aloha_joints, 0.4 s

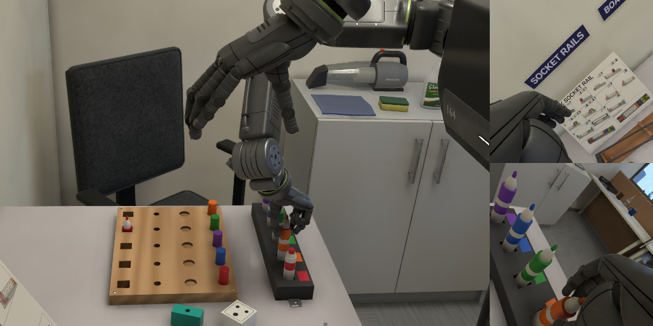R joints 91 20 -132 96 113 -76 -144, 364 -143 98, 0 1 -100, -89 -46 -1, 27, tips 12 20 104, 20 59 105, 5 59 105, -8 34 56, -18 33 50. L joints -23 132 35 106 103 -55 44, 529 267 486, 0 0 -100, -100 0 0, 81, tips 13 10 103, 18 -89 104, 3 -90 105, -11 -90 102, -24 -88 86. Torso joints 826. Base. Camera 621 836 720, -15 -89 -43, -99 13 7
[-0.401, 2.302, 0.607, 1.854, 1.793, -0.962, 0.775, 1.00, 0.013, 0.010, 0.103, 0.018, -0.089, 0.104, 0.003, -0.090, 0.105, -0.011, -0.090, 0.102, -0.024, -0.088, 0.086, 1.582, 0.356, -2.296, 1.682, 1.980, -1.322, -2.514, 0.33, 0.012, 0.020, 0.104, 0.020, 0.059, 0.105, 0.005, 0.059, 0.105, -0.008, 0.034, 0.056, -0.018, 0.033, 0.050, 0.826, 0.000, 0.000, 0.000]

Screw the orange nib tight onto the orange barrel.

[-0.404, 2.302, 0.605, 1.858, 1.788, -0.956, 0.781, 1.00, 0.013, 0.010, 0.103, 0.018, -0.089, 0.104, 0.003, -0.090, 0.105, -0.011, -0.090, 0.102, -0.024, -0.088, 0.086, 1.657, 0.187, -2.417, 1.798, 1.753, -1.338, -2.791, 0.23, 0.012, 0.024, 0.104, 0.020, 0.055, 0.105, 0.005, 0.054, 0.105, -0.008, 0.034, 0.055, -0.017, 0.033, 0.050, 0.829, 0.000, 0.000, 0.000]
